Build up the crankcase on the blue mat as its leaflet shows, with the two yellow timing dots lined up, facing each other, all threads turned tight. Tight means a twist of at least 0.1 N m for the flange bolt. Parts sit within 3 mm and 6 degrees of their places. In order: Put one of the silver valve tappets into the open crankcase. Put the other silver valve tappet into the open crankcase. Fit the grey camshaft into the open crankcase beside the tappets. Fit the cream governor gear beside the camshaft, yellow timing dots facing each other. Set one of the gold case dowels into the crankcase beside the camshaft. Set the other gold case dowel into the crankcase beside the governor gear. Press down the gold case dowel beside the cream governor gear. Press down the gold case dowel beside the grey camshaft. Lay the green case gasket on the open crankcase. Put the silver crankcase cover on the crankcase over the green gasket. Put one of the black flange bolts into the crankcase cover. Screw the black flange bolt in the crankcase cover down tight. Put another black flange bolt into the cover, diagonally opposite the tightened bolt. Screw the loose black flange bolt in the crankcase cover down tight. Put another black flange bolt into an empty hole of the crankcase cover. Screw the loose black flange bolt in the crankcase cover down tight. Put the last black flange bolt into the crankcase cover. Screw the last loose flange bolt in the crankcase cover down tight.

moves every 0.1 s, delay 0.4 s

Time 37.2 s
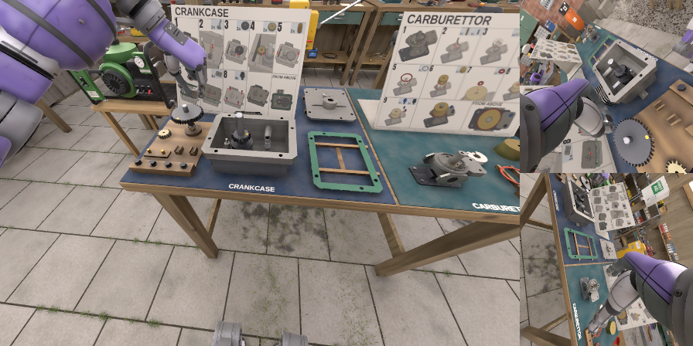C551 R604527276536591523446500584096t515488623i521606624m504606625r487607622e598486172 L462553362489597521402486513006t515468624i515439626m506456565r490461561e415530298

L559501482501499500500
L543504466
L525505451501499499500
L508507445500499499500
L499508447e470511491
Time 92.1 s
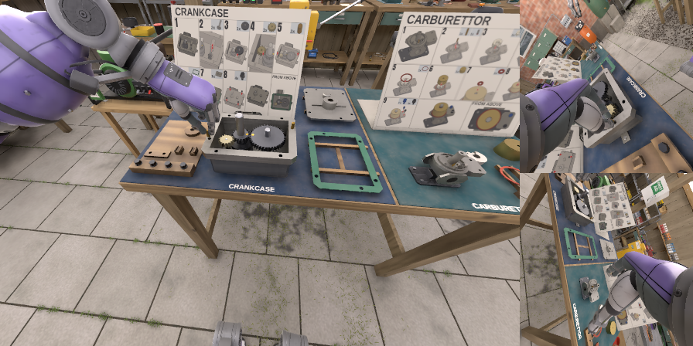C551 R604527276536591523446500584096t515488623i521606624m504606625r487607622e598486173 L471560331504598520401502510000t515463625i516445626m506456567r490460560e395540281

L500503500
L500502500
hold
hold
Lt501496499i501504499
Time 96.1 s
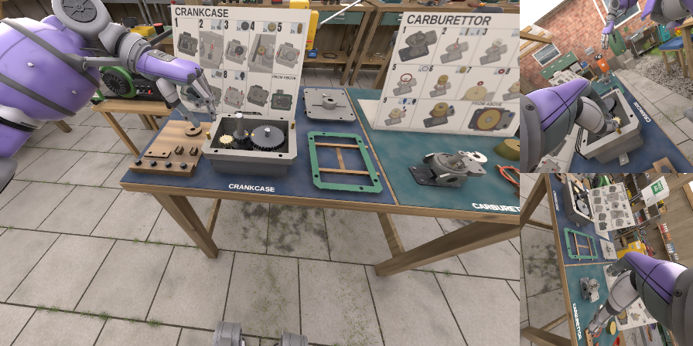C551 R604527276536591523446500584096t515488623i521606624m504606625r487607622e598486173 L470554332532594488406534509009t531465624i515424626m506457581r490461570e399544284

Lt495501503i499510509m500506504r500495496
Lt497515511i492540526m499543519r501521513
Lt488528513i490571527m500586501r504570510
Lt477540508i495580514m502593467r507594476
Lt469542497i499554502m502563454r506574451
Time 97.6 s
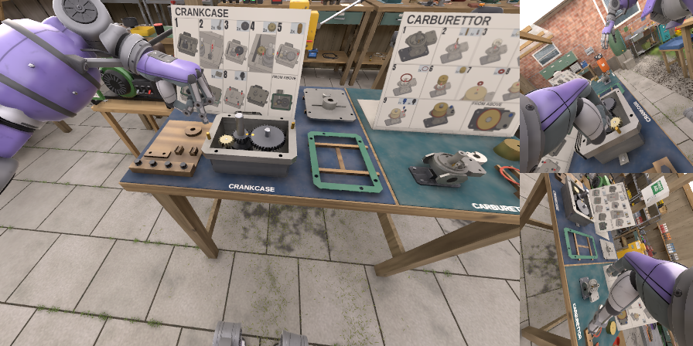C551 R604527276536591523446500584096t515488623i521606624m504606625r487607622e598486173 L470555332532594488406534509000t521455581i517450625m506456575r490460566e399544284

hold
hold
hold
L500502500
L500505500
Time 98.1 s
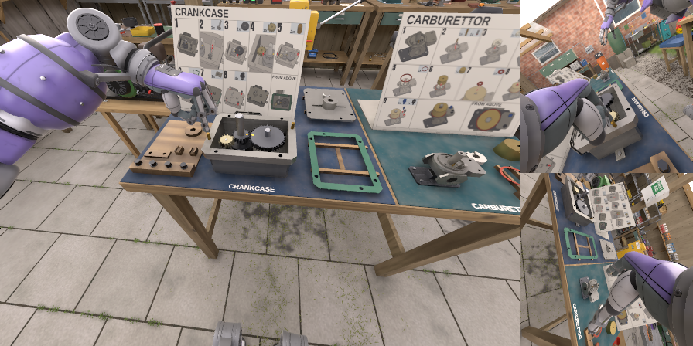C551 R604527276536591523446500584096t515488623i521606624m504606625r487607622e598486173 L470560332532594488406533508000t521456581i517453624m506457575r490460566e398545283

L500506500
L500507500
L500510501
L499511501i500498501
L499512500
L500513500
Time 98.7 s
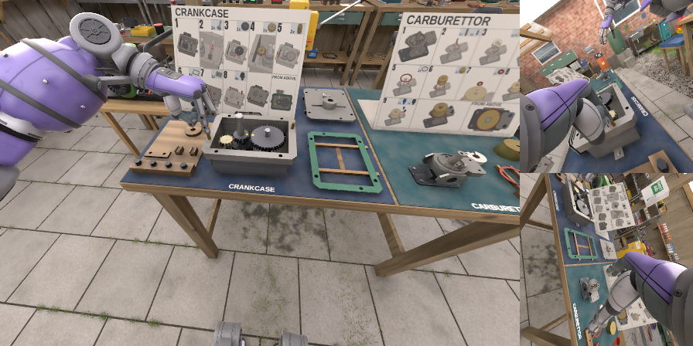C551 R604527276536591523446500584096t515488623i521606624m504606625r487607622e598486173 L470561332532594488406533508000t521456581i517453624m506457575r490460566e398546283

L500515500i499497501
L500515501
L500516501
L501517501
L501518501
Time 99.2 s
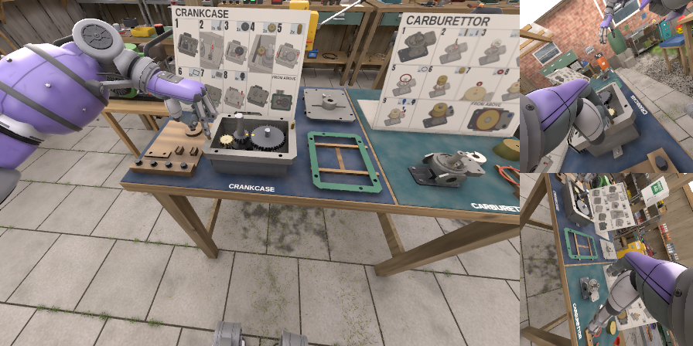C551 R604527276536591523446500584096t515488623i521606624m504606625r487607622e598486173 L470563332533594488406534508000t521456581i518453624m506457575r490460566e398547282

hold
Li499497501
Li499496501
hold
hold
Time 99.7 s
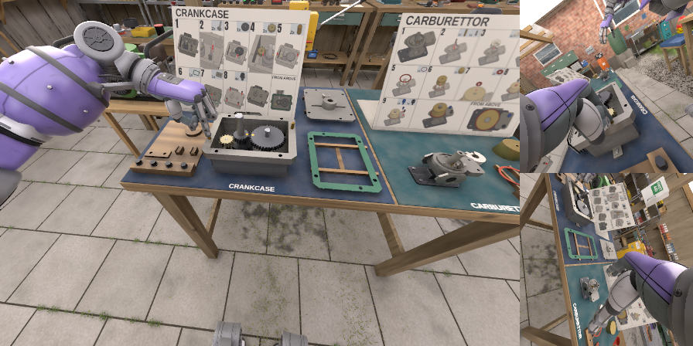C551 R604527276536591523446500584096t515488623i521606624m504606625r487607622e598486173 L470563333533594489406534508000t521456581i517453624m506457575r490460566e398547283

L500517501i499495502
L501515501
L501513501
Li499498501
L501512500
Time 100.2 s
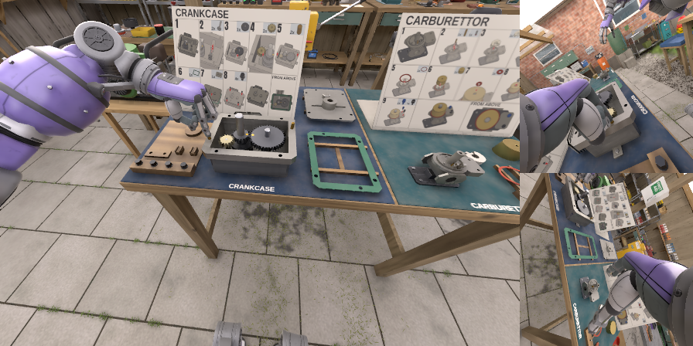C551 R604527276536591523446500584096t515488623i521606624m504606625r487607622e598486173 L470563333533594489406534508000t521456580i517453624m506457575r490460566e398547283

hold
L501512501
L501511501
hold
hold
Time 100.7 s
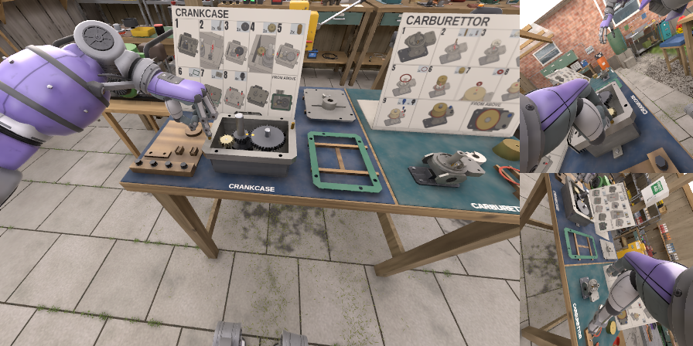C551 R604527276536591523446500584096t515488623i521606624m504606625r487607622e598486173 L470563332533594489406534508000t521456581i517452625m506457575r490460566e398547283

L501501500
L503490500
L513478495
L525471489i500499500
L542475487i500501500
L556484490e524496522
L561493503499500501500e536496528
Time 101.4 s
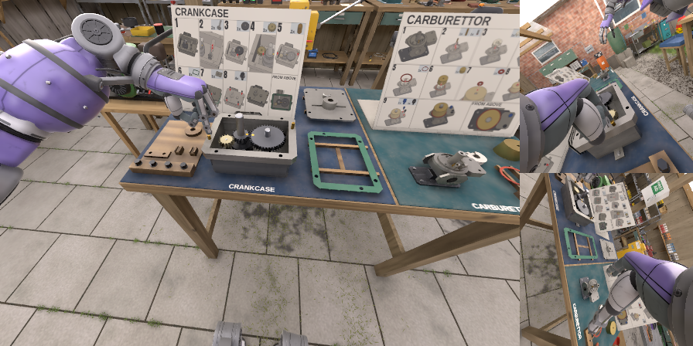C551 R604527276536591523446500584096t515488623i521606624m504606625r487607622e598486172 L471560332532594488406533508000t521456581i517451625m506457575r490460566e399546283

L561497517e546496531
L557500525e549495528
L551504526
L542507524
L532510519
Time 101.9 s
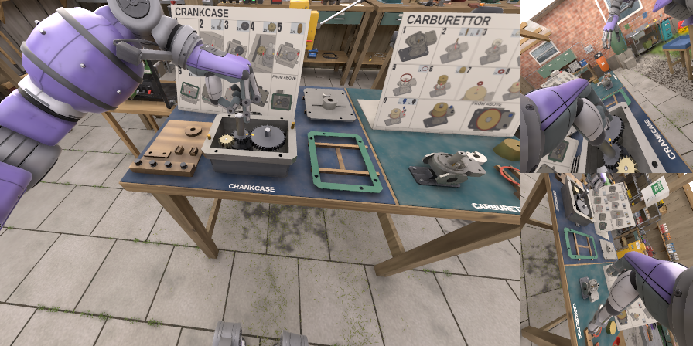C551 R604527276536591523446500584096t515488623i521606624m504606625r487607622e598486173 L497551330530594487405532508000t521456581i517452624m506457574r490460566e409544293

L519512512
L510515507
L503514503
L501510501
L500505500
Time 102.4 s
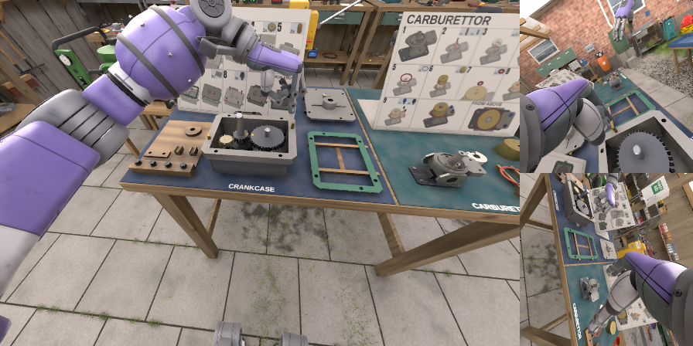C551 R604527276536591523446500584096t515488623i521606624m504606625r487607622e598486173 L520553341530594487405532508000t521456581i517452624m506457574r490460566e433541303

hold
hold
L499502500500501500500
L499504500500501499500
L499504501
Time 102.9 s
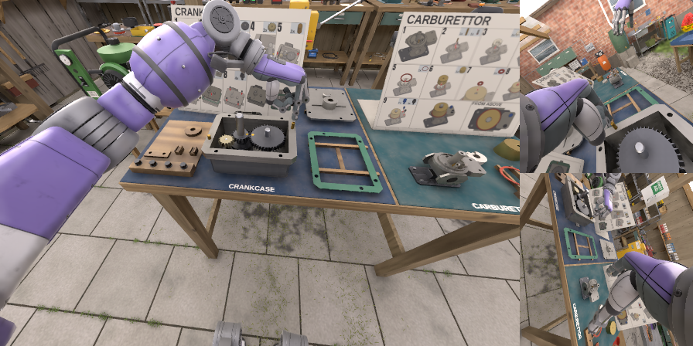C551 R604527276536591523446500584096t515488623i521606624m504606625r487607622e598486173 L522559342531594487405532508000t521456581i517452624m506457574r490460566e435544304

L499503501501500499500
hold
hold
hold
L500502500
L500504500
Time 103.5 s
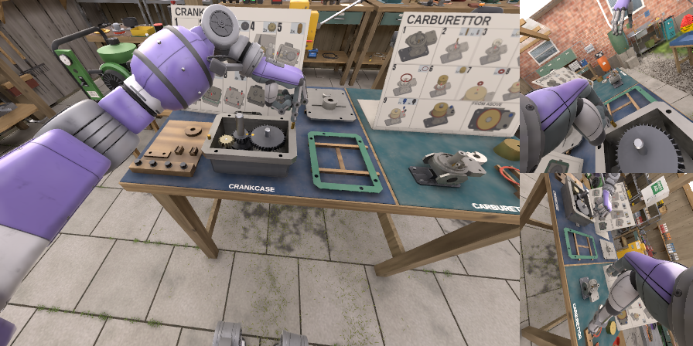C551 R604527276536591523446500584096t515488623i521606624m504606625r487607622e598486173 L521560342532594487406533509000t521456581i517452624m506457574r490460566e435545303

L500507500
L500508500
L500510500
L500511500
L500513500
L499515500i500502499
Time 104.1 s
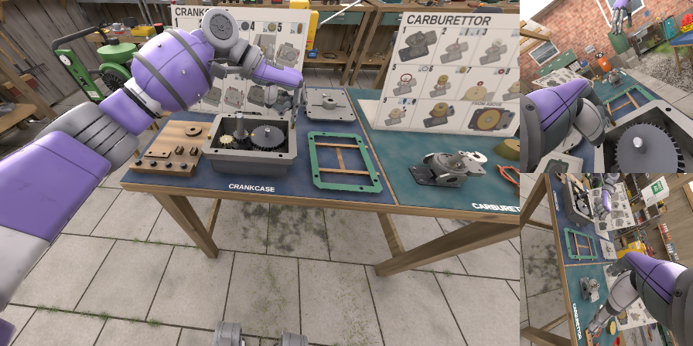C551 R604527276536591523446500584096t515488623i521606624m504606625r487607622e598486173 L521561342532594488406533509000t521456581i517452624m506457574r490460566e435546303

L499516500
L500517500i500503499
L500517501
L499518502
L499519502
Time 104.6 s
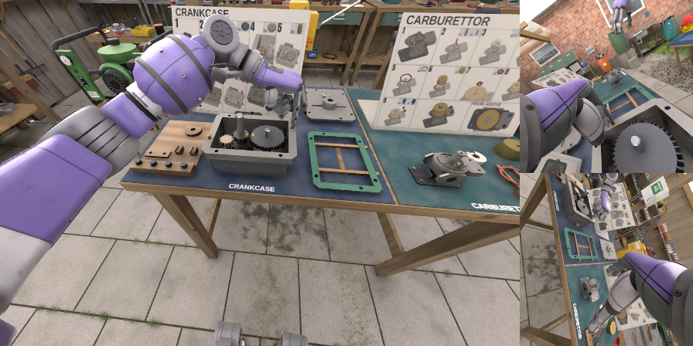C551 R604527276536591523446500584096t515488623i521606624m504606625r487607622e598486173 L521562342533594488406534509000t521456581i517452625m506457574r490460566e435547303

Li500499500
hold
Li500499500
L499519502i500501500
Li500501500
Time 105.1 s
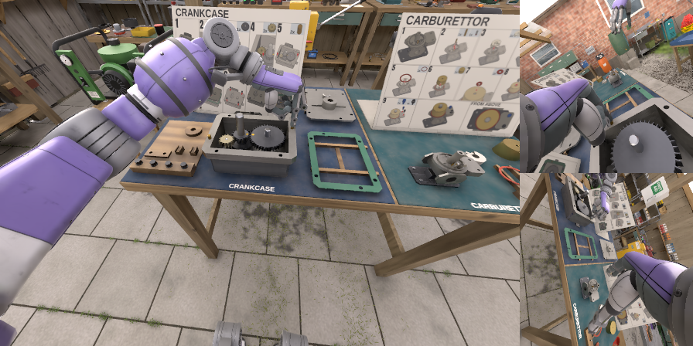C551 R604527276536591523446500584096t515488623i521606624m504606625r487607622e598486173 L522563342534593488407535509000t521456581i517453624m506457574r490460566e435548303

hold
L499518502i500499500
L499516503
L498515503
L498514503i500499500
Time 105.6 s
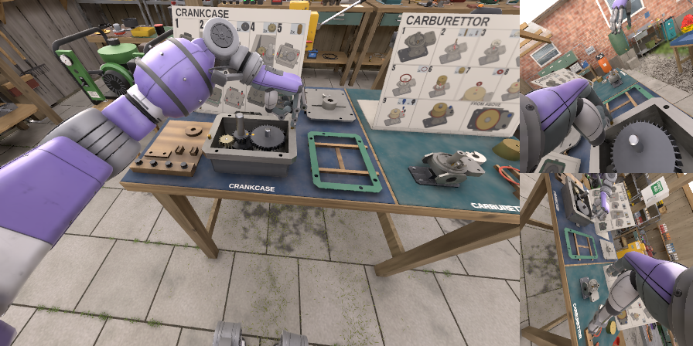C551 R604527276536591523446500584096t515488623i521606624m504606625r487607622e598486173 L522563342534593488407535509000t521456581i517453624m506457574r490460566e435548303

hold
L499513502
Li499499500
hold
L499513502
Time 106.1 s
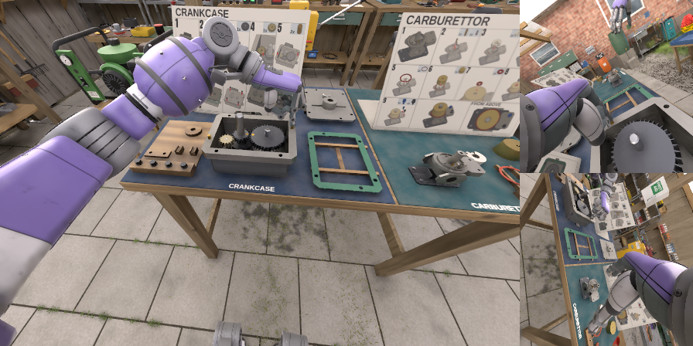C551 R604527276536591523446500584096t515488623i521606624m504606625r487607622e598486173 L521563342533594488407534509000t521456580i518454624m506457574r490460566e435548303

hold
hold
L499504502
L499495502
L500485502i499498501
L501476501i499498501
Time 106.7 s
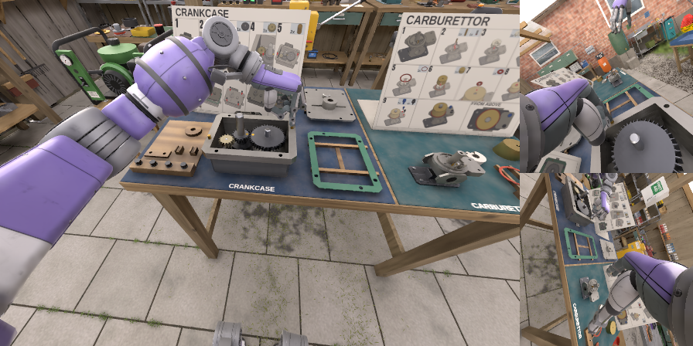C551 R604527276536591523446500584096t515488623i521606624m504606625r487607622e598486173 L521563342533594488406534509000t521456580i517454624m506457574r490460566e435548303

L501476500
L500483499i500499500
L500489500
L500492500
Li500501500
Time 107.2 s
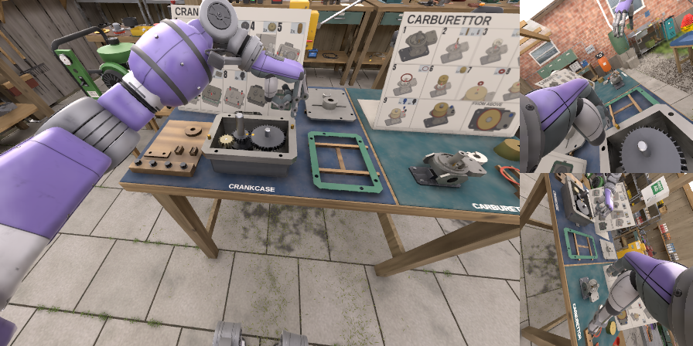C551 R604527276536591523446500584096t515488623i521606624m504606625r487607622e598486173 L521556343532594488406533509000t521456580i517453624m506457574r490460566e436544304

Li500502500
Li500501500
Li500499500
L500500500
Lt500500508i499491503
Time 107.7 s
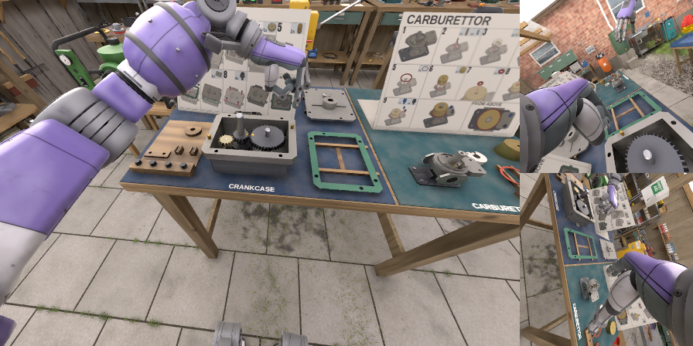C551 R604527276536591523446500584096t515488623i521606624m504606625r487607622e598486173 L521551343532594488406533509000t521456580i517452624m506457574r490460566e437541304

Lt498508529i497471505
Lt496532543i497452503
Lt495551535i499450498
Lt496547516i500465495
Lt498530500
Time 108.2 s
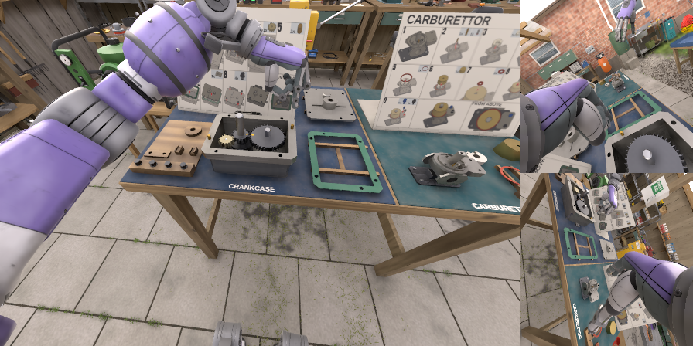C551 R604527276536591523446500584096t515488623i521606624m504606625r487607622e598486173 L521551343532594488406533509000t521456584i517450625m506457574r490460566e437541304

Li500493498
hold
hold
hold
hold
